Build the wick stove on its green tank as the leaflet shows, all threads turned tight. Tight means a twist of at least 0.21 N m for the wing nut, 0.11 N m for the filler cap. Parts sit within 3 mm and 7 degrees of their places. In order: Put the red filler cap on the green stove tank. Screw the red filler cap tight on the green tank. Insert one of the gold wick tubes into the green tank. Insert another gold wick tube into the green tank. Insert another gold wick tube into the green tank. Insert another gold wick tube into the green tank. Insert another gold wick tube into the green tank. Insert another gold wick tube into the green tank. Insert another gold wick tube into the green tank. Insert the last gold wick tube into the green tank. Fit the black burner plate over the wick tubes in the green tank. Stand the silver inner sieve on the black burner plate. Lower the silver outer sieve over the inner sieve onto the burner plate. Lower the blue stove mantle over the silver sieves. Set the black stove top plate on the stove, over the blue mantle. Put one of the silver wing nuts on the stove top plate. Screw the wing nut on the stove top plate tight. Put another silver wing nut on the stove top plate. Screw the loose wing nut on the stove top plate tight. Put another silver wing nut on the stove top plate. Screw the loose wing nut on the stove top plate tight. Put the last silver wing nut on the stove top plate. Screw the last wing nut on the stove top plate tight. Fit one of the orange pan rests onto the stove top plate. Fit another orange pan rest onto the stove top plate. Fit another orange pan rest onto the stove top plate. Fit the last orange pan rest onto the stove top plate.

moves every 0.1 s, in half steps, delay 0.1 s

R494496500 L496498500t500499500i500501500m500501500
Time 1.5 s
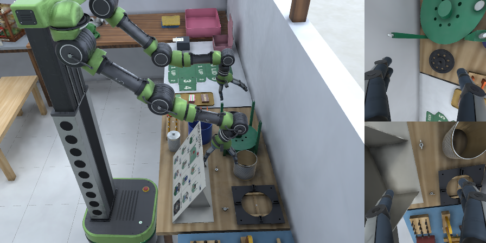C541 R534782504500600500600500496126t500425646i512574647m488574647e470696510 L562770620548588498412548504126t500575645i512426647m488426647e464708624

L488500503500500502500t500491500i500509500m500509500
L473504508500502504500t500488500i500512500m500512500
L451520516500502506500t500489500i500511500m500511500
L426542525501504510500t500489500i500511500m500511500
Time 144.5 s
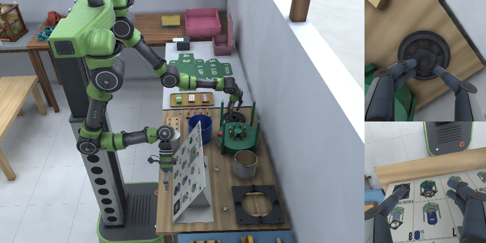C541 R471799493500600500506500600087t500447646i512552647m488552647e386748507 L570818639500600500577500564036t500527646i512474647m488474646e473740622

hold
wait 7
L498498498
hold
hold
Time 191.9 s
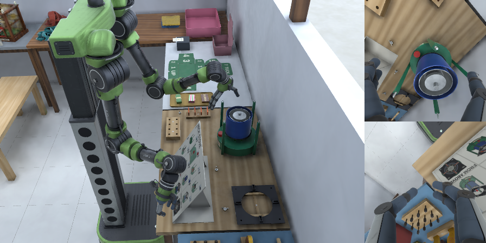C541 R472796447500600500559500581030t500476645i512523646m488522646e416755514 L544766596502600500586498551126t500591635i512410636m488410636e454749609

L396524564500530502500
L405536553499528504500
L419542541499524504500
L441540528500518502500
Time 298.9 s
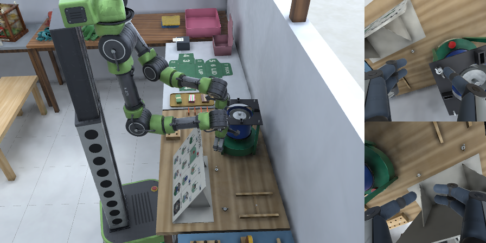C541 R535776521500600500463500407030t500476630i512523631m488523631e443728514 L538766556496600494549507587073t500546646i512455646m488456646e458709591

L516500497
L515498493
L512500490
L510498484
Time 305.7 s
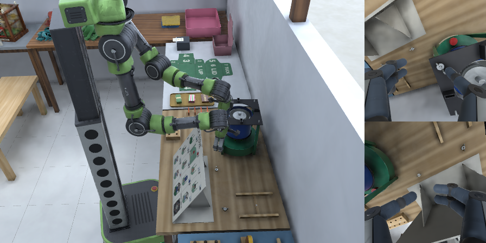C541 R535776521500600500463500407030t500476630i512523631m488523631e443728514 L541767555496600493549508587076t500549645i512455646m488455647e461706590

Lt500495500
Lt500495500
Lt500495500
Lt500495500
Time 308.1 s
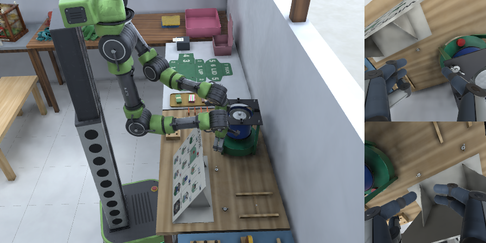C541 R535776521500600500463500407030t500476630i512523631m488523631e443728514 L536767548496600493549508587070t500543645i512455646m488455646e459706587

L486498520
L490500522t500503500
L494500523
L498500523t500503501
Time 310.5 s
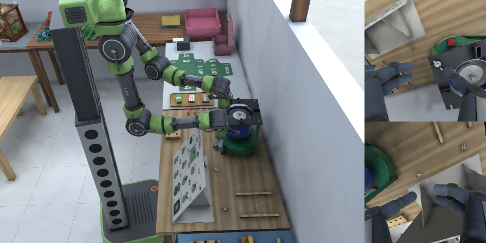C541 R535776521500600500463500407030t500476630i512523631m488523631e443728514 L541763556497600494543507590060t500546646i512469632m488469633e462706590

L506508519505458498500t500489485i500503498m500503498
L506510519505456498500t500493485i500503499m500502499
L504514518505454498500t500491488i500503500m500503500
L505514517504456500500t500490495
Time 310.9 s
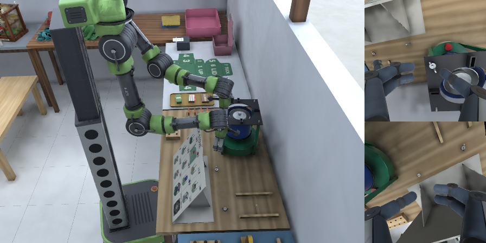C541 R536776521500600500463500407030t500476630i512523631m488523631e443728514 L542765559499600496519504598044t500534633i512473631m488472631e466702588

L505516517504460500500t500496499i500506498m500506498
L505514515504466500500t500499499i500501499m500501499
L502512511504474500500t500497500
L501506509502482501500i500498501
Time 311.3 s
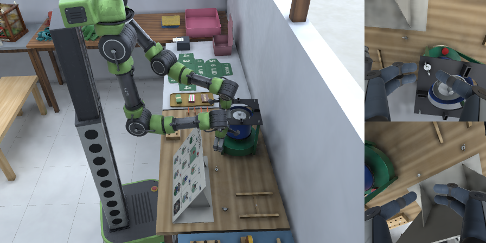C541 R535776521500600500463500407030t500476630i512523631m488523631e443728514 L544768562500600499495501600034t500528630i512477630m488477630e471697587

Lt500497500
L497500503500496500500
hold
hold
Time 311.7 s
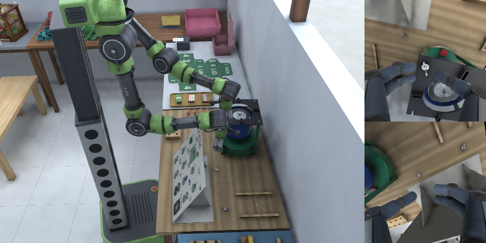C541 R535776521500600500463500407030t500476630i512523631m488523631e443728514 L544769562500600500489500599032t500525630i512476631m488476630e472695587

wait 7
L497498503
hold
hold
L495504502500494500500
L492510504500490500500t500495500i500504500m500504501
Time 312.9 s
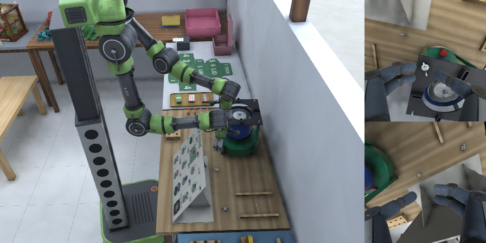C541 R535776521500600500463500407030t500476630i512523631m488523631e443728514 L544769562500600500489500599032t500525630i512476631m488476630e472696587

L492522504i500505500
L495528502t500495500i500505500m500505500
L497522501t500495500i500505500m500505500
Lt500495500i500505500m500505500
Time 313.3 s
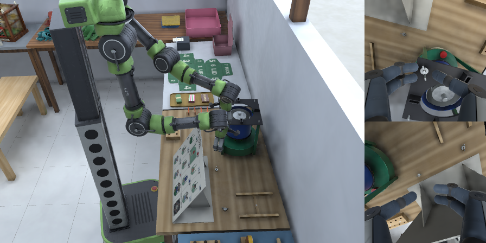C541 R535776521500600500463500407030t500476630i512523631m488523631e443728514 L543772563500600500485500599024t500521630i512480631m488479631e473694586

Lt500495500i500505500m500505500
Lt500495500i500505500m500505500
Lt500495500i500505500m500505500
Lt500497500i500505500m500505500
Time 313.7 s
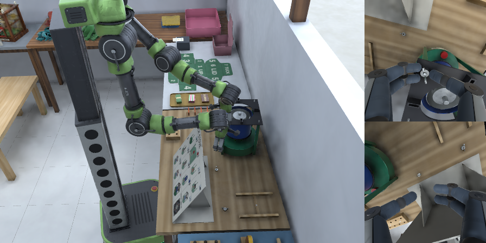C541 R535776521500600500463500407030t500476630i512523631m488523631e443728514 L544774562500600500485500599012t500514630i512486631m488485631e474693586

Lt500500499i500502500m500505500
L496498500500504500500t500501499i500500499m500505499
L496498500500524500500i500500499m500505499
L497500503500550500500t500492496i500505497m500504497
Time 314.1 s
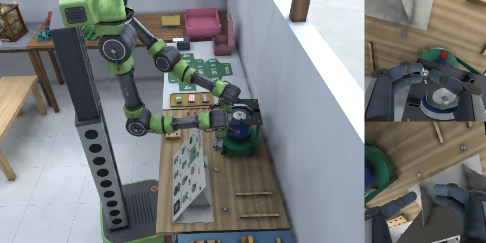C541 R535776521500600500463500407030t500476630i512523631m488523631e443728514 L544774562500600500486500599009t500514630i512487631m488490631e474693586

L495498502498568499500t500486492i500510495m500507495
L494498504501576498500t500482489i500514493m500509494
L495498502501576498500t500484489m500510494
L493502502500578500500t500488493i500513492
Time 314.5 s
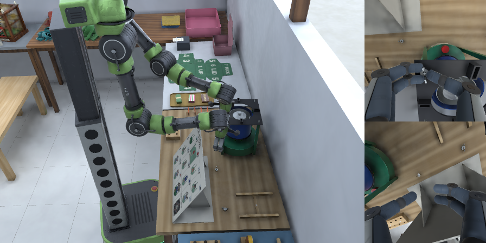C541 R536776521500600500463500407030t500476630i512523631m488523631e443728514 L544773563500600500526500597001t500509627i512489631m488493629e465703590

L493500502500578500500i500514492
L495500502500578500500
L495502502500578500500
L495502502500578500500
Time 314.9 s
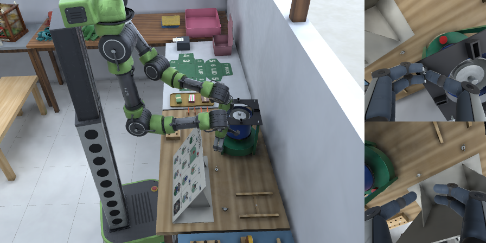C541 R535776521500600500463500407030t500476630i512523631m488523631e443728514 L544773562500600500566500575001t500509627i512489631m488493629e457711594

L496502500498578499500
L497502501498578499500
L497502501498576499500i500515491m500509495
L497502503500578500500
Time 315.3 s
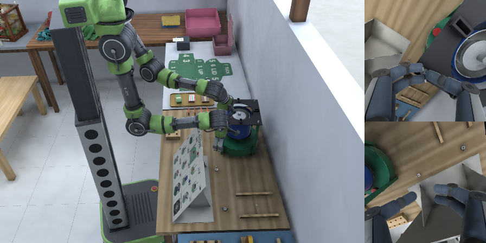C541 R535776521500600500463500407030t500476630i512523631m488523631e443728514 L544773562500600500591500542001t500509627i512488631m488493629e453714598

L497502503500578500500
L499502504498574499500t500488493i500516489
L499502502498552499500
L499502502498528499500
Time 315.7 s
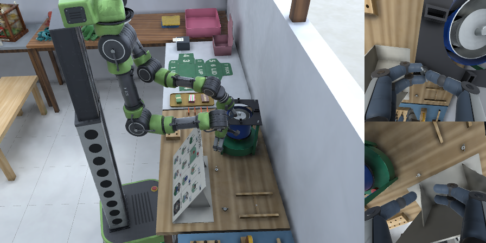C541 R535776521500600500463500407030t500476630i512523631m488523631e443728514 L543773562500600500600500494001t500509627i512487631m488494629e448718603

hold
hold
Lt500489494i500518488m500507496
hold
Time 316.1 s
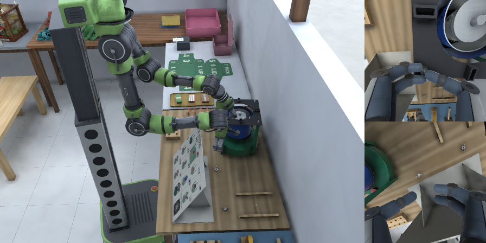C541 R535776521500600500463500407030t500476630i512523631m488523631e443728514 L543773563501600500599499487001t500509627i512487631m488495629e448718603

hold
hold
L497502501499486502500t500494497i500510494m500503498
L497502501499474502500t500500499i500501500m500501500
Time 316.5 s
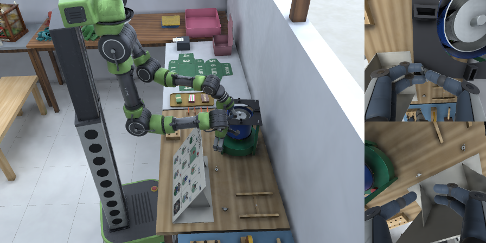C541 R535776521500600500463500407030t500476630i512523631m488523631e443728514 L543773563501600500599499487001t500509627i512487631m488495629e448718603

L499502502499476502500t500502500i500499500m500498500
L499502502499486502500t500503500i500497500m500497500
Lt500504501i500496500m500496500
L497500501t500510502i500492500m500488501
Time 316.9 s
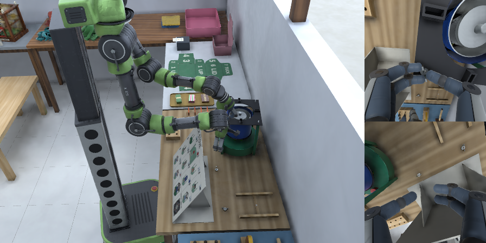C541 R535776521500600500463500407030t500476630i512523631m488523631e443728514 L544773563500600500600500500006t500512627i512485631m488492629e449717602

L496488500t500515502i500491499m500484501
L496474500t500512501i500494499m500485501
L496468500t500506501m500492501
L497470501t500501501
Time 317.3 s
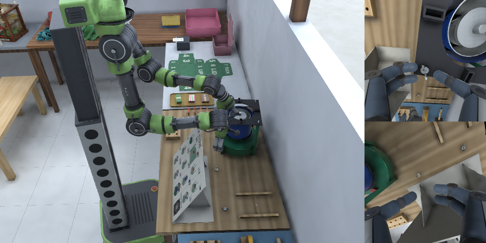C541 R536776521500600500463500407030t500476630i512523631m488523631e443728514 L544771563500600500600500500030t500525629i512478631m488478630e449718602

L497480501t500499501
hold
hold
hold
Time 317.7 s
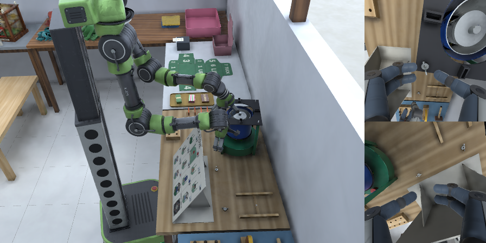C541 R535776521500600500463500407030t500476630i512523631m488523631e443728514 L543768563500600500600500500030t500524630i512477631m488477630e449717602

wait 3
L497476501
L497454501
L497442501
L497448501
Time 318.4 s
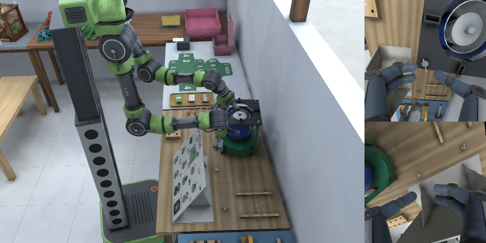C541 R535776521500600500463500407030t500476630i512523631m488523631e443728514 L544762562500600500600500500030t500524630i512477631m488477630e449717602

L497466501
hold
hold
hold
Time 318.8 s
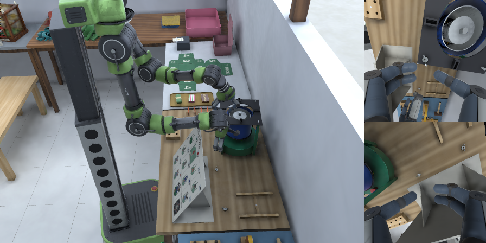C541 R535776521500600500463500407030t500476630i512523631m488523631e443728514 L544758562500600500600500500030t500524630i512477631m488477630e450717602

hold
B503497500
B509487500
B518474500
B526463500
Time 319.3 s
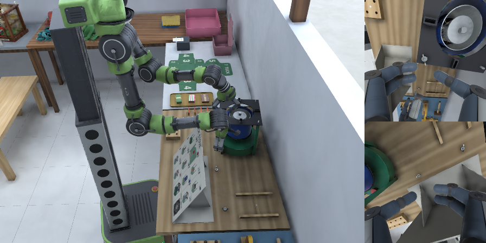C541 R538776520500600500463500407030t500476630i512523631m488523631e448728510 L546758561500600499600500500030t500524630i512477631m488477630e455717597

B530457499
B530457499
B526463500
B519473500
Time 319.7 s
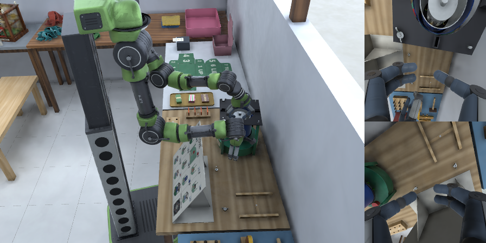C541 R554777505500600500463500407030t500476630i512523631m488523631e461728498 L562759546500600500600500500030t500524630i512477631m488477630e468717586

B509487500
hold
hold
hold
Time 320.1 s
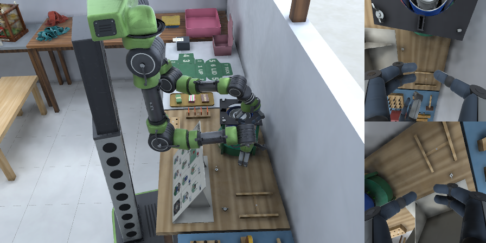C541 R560776500500600500463500407030t500476630i512523631m488523631e466728493 L568758541500600500600500500030t500524630i512477631m488477630e473717581

hold
hold
hold
hold
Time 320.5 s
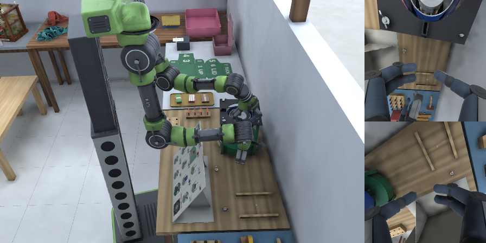C541 R559776500500600500463500407030t500476630i512523631m488523631e467728493 L567758541500600500600500500030t500524630i512477631m488477630e474717580

hold
hold
hold
hold
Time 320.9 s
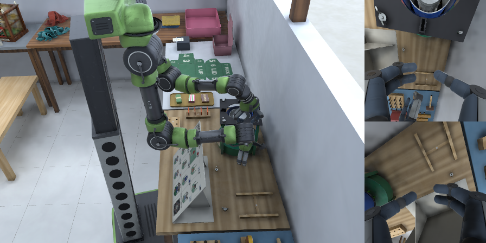C541 R560776499500600500463500407030t500476630i512523631m488523631e467728492 L568758541500600500600500500030t500524630i512477631m488477630e474717580

hold
R498504495500494500500 L488492510500494500500
R493510491500484500500 L474486525500486500500
R486524486501472498500 L451488546500474500500
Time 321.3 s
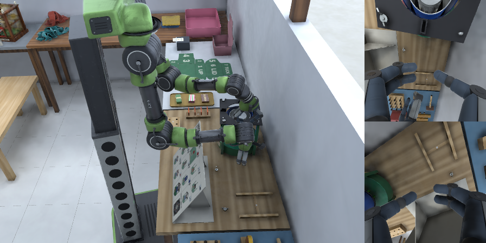C541 R560777499500600500464500407030t500476630i512523631m488523631e467728492 L568758541500600500600500500030t500524630i512477631m488477630e474717580

R483540483501464498500 L435496561500464500500
R480554478502458501500 L425506572500458500500
R482562474502456501500 L424512579500456500500
R482564472500454500500 L426518579502454501500
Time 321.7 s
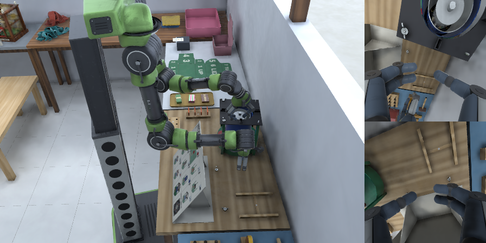C541 R557783496500600501483501402030t500476630i512523631m488523631e469728492 L558757550500600499598500519030t500524630i512477631m488477630e465722585

R481562472500454500500 L430522581502454501500
R481560472500452500500 L432524582502454501500
R480558473500454500500 L434526582501456498500
R479554475500454500500 L436528583501456498500
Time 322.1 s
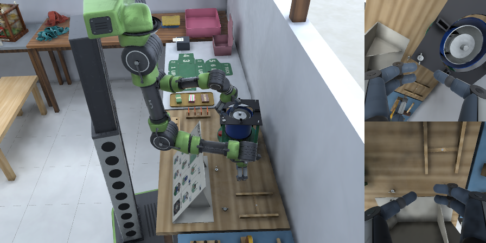C541 R554796490500600501515502401030t500476630i512523631m488523631e474727490 L544761566500600500587500549030t500524630i512477631m488477630e451726593

R480552473498454499500 L440532582503454499500
R480550473498454499500 L446536583502454501500
R482548474498454499500 L453540583502454501500
R482544474499452502500 L462544582502454501500
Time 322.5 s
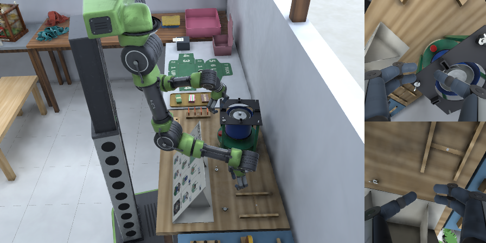C541 R551805486500600501541501409030t500476630i512523631m488523631e478726489 L534767581501600500571499571030t500524630i512477631m488477630e441728598

R482542474499452502500 L468548582502456501500
R482538474500454500500 L477556581500456500500
R479536475498454499500 L483562581500456500500
R481532476498454499500 L495570579500454500500
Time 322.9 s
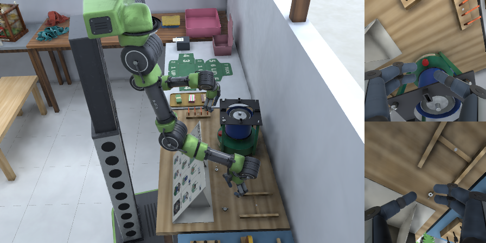C541 R548813481499600501565501424030t500476630i512523631m488523631e482725487 L530776595501600500549499587030t500524630i512477631m488477630e437728600

R481530476498454499500 L502574575500456500500
R481528476498454499500 L509574567500460500500
R481526476498454499500 L513568558500466500500
R482522479500454500500 L514554543500472500500
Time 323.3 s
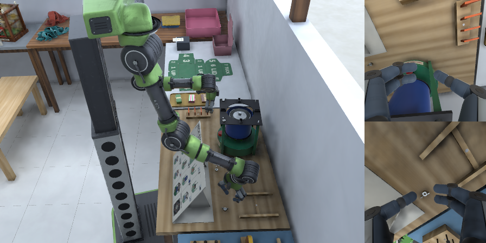C541 R545818477500600500584500446030t500476630i512523631m488523631e485725487 L530789608500600500525500597030t500524630i512477631m488477630e441728600

R482518479500454500500 L510538531500480500500
R482516479500454500500 L505520517
R482512480498454499500
R481512482500454500500
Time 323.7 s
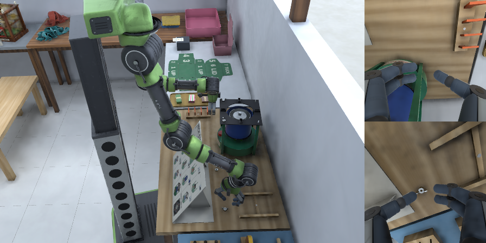C541 R543822473500600500595500468030t500476630i512523631m488523631e486724486 L532796612500600500514500599030t500524630i512477631m488477630e444728600

R483510483500454500500 L497500501
R487510484500458500500
R488510487500464500500
R490514492500472500500
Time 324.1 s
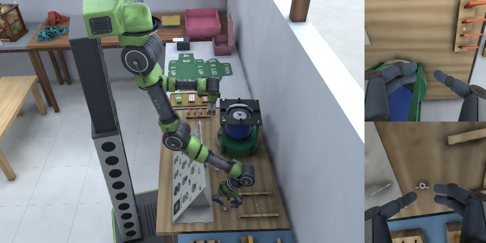C541 R540824470500600500600500498030t500476630i512523631m488523631e485725487 L532796613500600500514500599030t500524630i512477631m488477630e444728600

R493516495500480500500
hold
R498504499
hold
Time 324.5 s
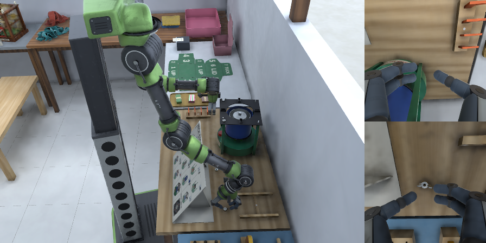C541 R539827469500600501600500509030t500476630i512523631m488523631e485724487 L532796613500600500514500599030t500524630i512477631m488477630e444728600

hold
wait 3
R496516501498500499500
R495532502t500505500i500496500m500495500
R495540502i500495500m500494500
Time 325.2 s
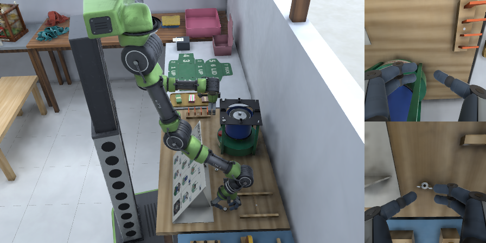C541 R539828469500600500600500509030t500476630i512523631m488523631e486724487 L532796613500600500514500599030t500524630i512477631m488477630e444728600

R497534501t500505500i500495500
R498522499t500505500i500495500m500494500
Rt500505500i500495500m500494500
Rt500505500i500495500m500494499
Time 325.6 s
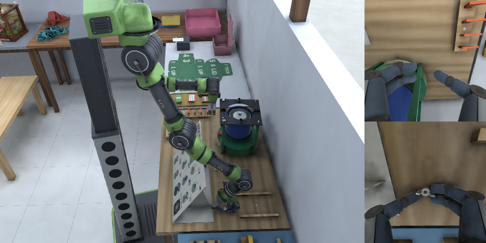C541 R538834469500600500600500509015t500483629i512516631m488515631e491722486 L532796613500600500514500599030t500524630i512477631m488477630e444728600

Rt500504500i500495499m500494499
Rt500504501i500495500m500494500
Rt500499501i500500499m500495500
Rm500495500
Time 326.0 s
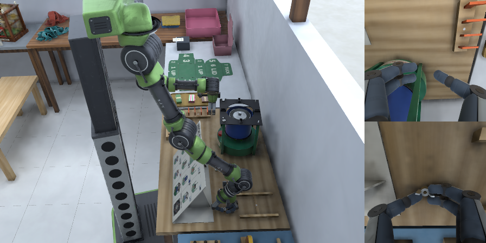C541 R538834469500600500600500509008t500486629i512513631m488509631e492722486 L532796613500600500514500599030t500524630i512477631m488477630e444728600

Rt500501500i500498499m500500499
Rt500503499i500496499m500499499
Rt500505498i500495498m500499498
hold
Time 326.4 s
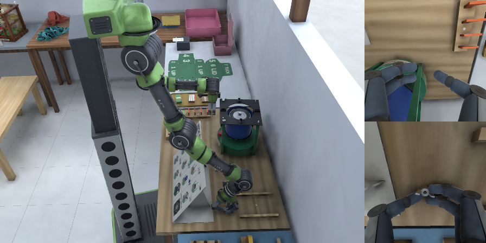C541 R538834469500600500600500509007t500487628i512513631m488507630e492722486 L532796613500600500514500599030t500524630i512477631m488477630e444728600

R499498502t500503499
R499486502
R497472501
R498466499
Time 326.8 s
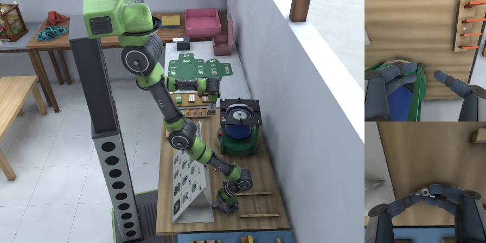C541 R539833469500600500600500509006t500487628i512513631m488506629e491723486 L533796613500600500514500599030t500524630i512477631m488477630e444728600

R498466499
R497478501
R497488501
hold
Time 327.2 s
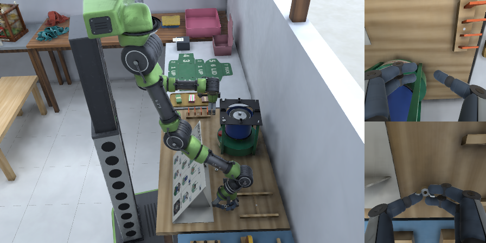C541 R539828469500600500600500509006t500487629i512513631m488506629e486724487 L532796613500600500514500599030t500524630i512477631m488477630e444728600

hold
hold
R504486506500494500500
R514472514500484500500
